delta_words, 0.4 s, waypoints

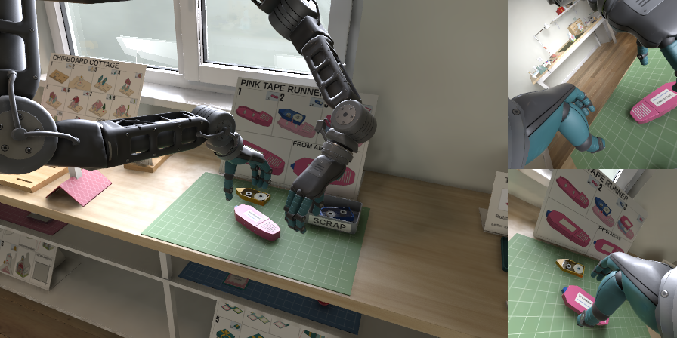R -15 490 790, 0 100 0, 70 0 71, 76, tips 15 1 125, 21 92 125, 4 92 125, -13 92 122. L 119 485 670, 0 100 0, 76 0 65, 56, tips 15 -11 124, 21 -83 126, 4 -82 125, -12 -83 121. Base. Camera 593, 1 48 88, 100 -2 0

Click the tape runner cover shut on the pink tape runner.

R left 7 up 22 near 8 tipaway 0 close 1t500501500i500500500m500500501r500500500 L up 14 tipaway 0t500500500i500499500m500500500r500500500 B499499500
